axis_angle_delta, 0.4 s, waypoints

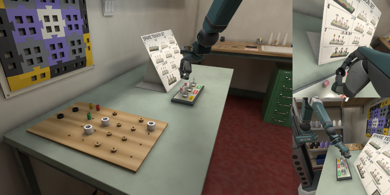R 451 -450 84, 11 7 -99, 48 -88 -1, 10, tips 18 29 106, 18 63 108, 7 44 64. Base. Camera 316 395 375, 32 -85 -42, -93 -36 0

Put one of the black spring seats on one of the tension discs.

position: -3.7 -7.9 -0.1; rotation: 0.00 0.01 -1.00 6.8; gripper: 0.6; thumb: 0.0 0.1 -0.1; index: 0.1 -0.4 -0.1; middle: 0.0 0.0 0.0
base: 0.0 0.0 0.0
